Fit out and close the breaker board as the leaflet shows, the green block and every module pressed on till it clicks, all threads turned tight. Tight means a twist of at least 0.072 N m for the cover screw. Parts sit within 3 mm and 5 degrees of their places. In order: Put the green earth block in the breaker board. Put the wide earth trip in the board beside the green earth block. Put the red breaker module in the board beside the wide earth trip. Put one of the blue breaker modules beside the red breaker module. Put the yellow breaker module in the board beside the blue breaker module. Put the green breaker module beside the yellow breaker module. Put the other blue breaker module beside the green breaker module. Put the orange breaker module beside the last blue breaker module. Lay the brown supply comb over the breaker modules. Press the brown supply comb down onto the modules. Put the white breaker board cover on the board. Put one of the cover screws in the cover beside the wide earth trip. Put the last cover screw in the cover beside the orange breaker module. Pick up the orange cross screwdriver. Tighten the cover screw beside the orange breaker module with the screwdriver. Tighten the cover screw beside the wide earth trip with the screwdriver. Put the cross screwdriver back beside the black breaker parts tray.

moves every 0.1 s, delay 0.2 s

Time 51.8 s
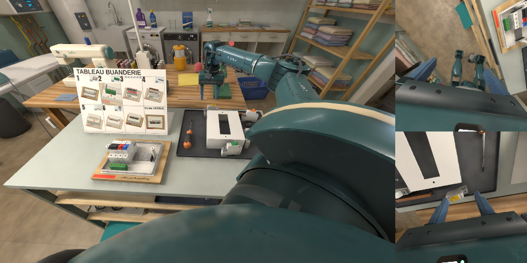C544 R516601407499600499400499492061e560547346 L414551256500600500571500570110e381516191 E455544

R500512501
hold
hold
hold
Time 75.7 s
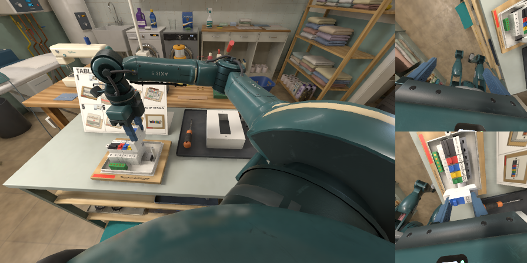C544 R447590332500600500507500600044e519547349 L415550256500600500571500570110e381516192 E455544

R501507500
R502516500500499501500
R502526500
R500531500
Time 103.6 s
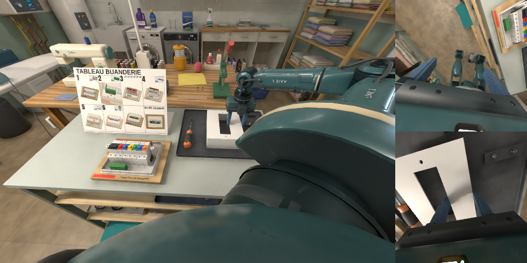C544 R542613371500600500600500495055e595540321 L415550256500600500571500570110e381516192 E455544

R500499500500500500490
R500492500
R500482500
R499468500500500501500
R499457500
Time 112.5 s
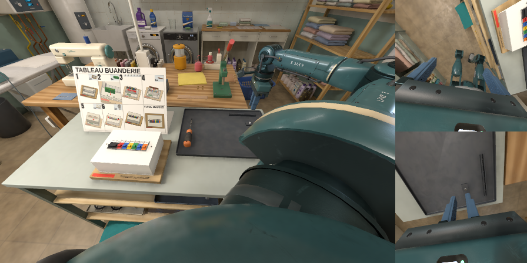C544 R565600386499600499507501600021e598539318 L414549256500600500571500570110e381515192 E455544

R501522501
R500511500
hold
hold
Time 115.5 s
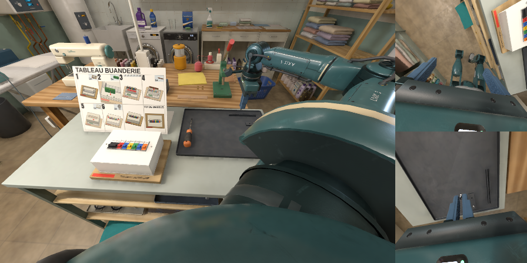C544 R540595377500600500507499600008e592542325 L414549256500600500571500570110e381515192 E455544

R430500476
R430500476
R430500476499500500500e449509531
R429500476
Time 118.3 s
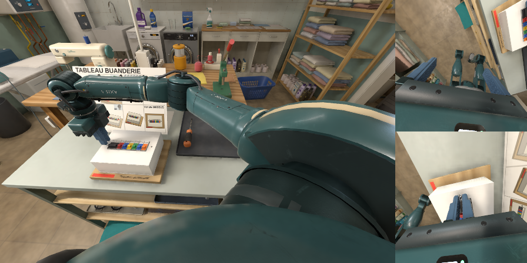C544 R413603335500600500507500600008e489552336 L414549256500600500571500570110e381516192 E455544

R501509500
hold
hold
R501505500
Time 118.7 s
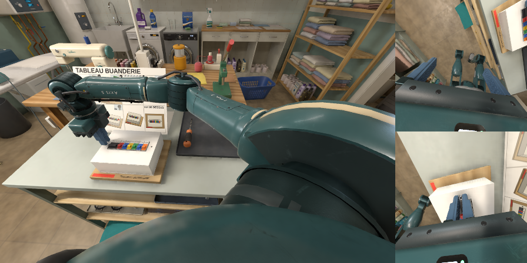C544 R413603335499600500507500600008e489553336 L414549256500600500571500570110e381516192 E455544

R501503500
R501502501
R500502501
R499502500
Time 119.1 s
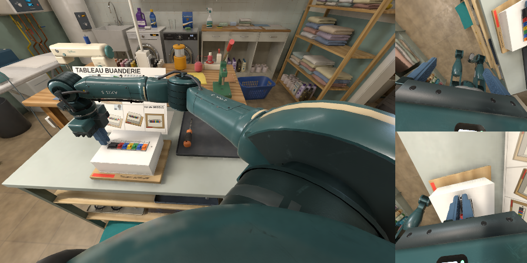C544 R413603335499600500507500600008e489552335 L414549256500600500571500570110e381516192 E455544

R499502499
R500502498
R501502498
R503500499
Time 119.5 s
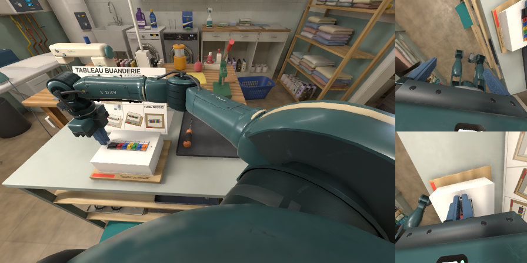C544 R413604334500600500507500600008e488552335 L414549256500600500571500570110e381516192 E455544

R503500500
R503500501
R502500502
R501500503
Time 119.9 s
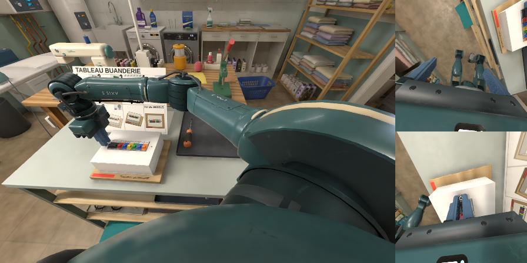C544 R413604334499600500507500600008e489553336 L415549256500600500571500570110e381515192 E455544

R500500503
R499500503
R498500503
R497500502501501500500
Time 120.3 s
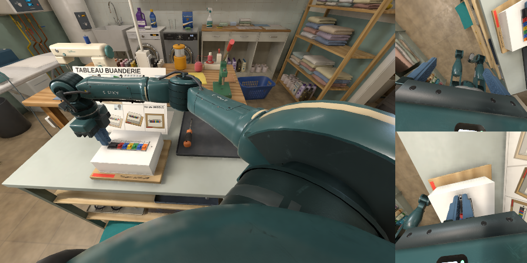C544 R414604335500600499507501600008e489553336 L415549256500600500571500570110e381516192 E455544

R497500501
R498500499
R499500499
R500503499
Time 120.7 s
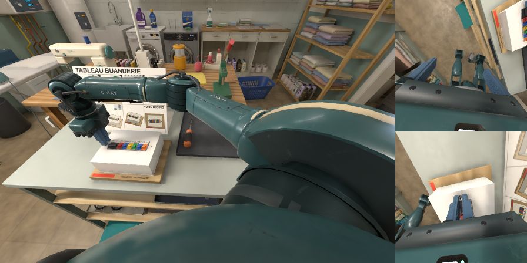C544 R413604335500600500508500600008e488552335 L414549256500600500571500570110e381516192 E455544

R502506500
hold
hold
hold
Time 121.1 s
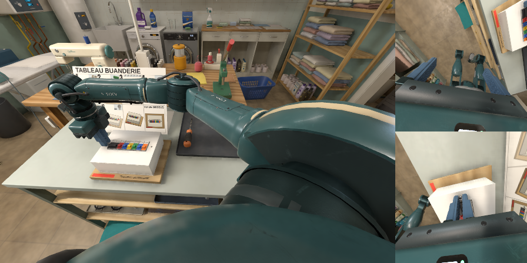C544 R413605334499600500507500600008e489553335 L414549256500600500571500570110e381516192 E455544

R501503501500500499514
R501502501
R501500500
R500497499
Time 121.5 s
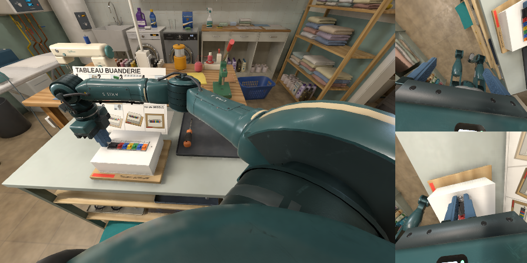C544 R413605335500600500508500600022e489553335 L415549256500600500571500570110e381516192 E455544

R501490500
R505483502
R520481506
R537484511
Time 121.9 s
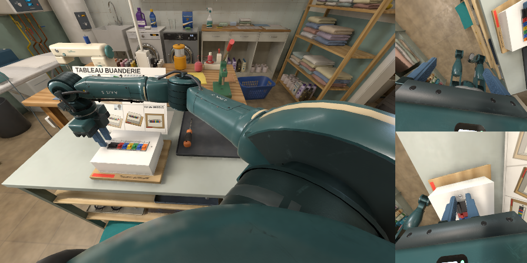C544 R414601335500600500507500600022e490551336 L415549256500600500571500570110e381516192 E455544

R556491518
R568497521
R575500522
R575501522
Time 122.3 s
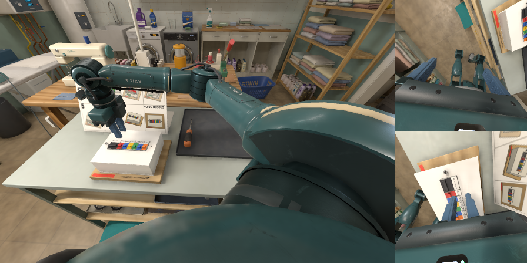C544 R436597342500600501508499600022e511551347 L414549256500600500571500570110e381516192 E455544

R576501523
R575501523
R576501523
R576501523
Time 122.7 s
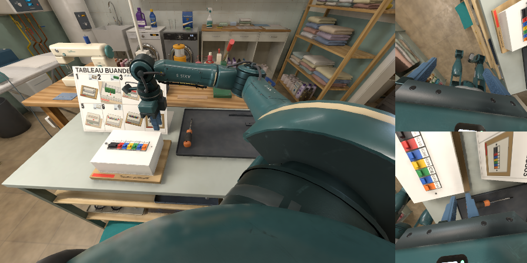C544 R468597352499600501508500600022e543551350 L414549256500600500571500570110e381516192 E455544

R575500523
R575500523
R575500523
R574500523
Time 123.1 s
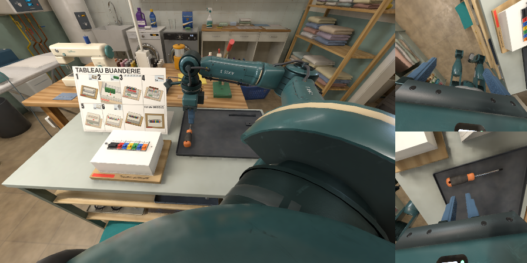C544 R500597362500600500508500600022e573548340 L414549256500600500571500570110e381516192 E455544

R574500523500500500500
R573500523
R570500522e528490469
R567500521e521495474
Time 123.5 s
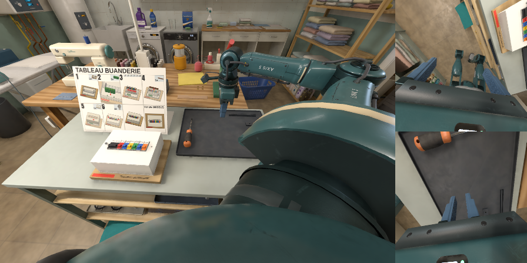C544 R532597371499600500507500600022e592541325 L414549256500600500571500570110e381516192 E455544

R565500520
R565501520501500499500
R563504519
R556508518
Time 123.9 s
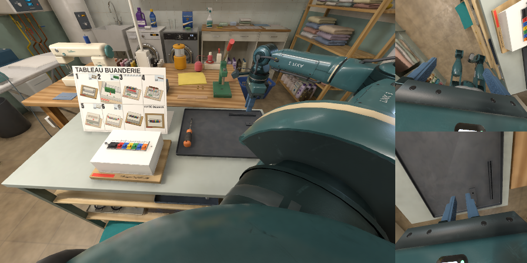C544 R561597380500600499507501600022e599539315 L414549256500600500571500570110e381515192 E455544

R538521512
R520533507
R507532503e498504504
R501523501e499505502
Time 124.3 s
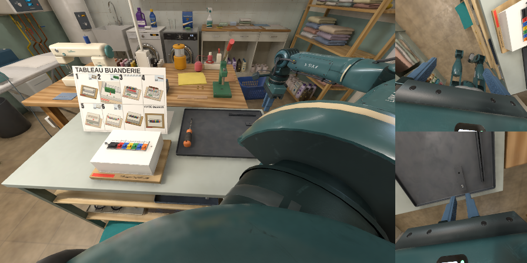C544 R578605385500600499507501600022e600538314 L414549256500600500571500570110e381515192 E455544

R499512500
hold
hold
R500500500
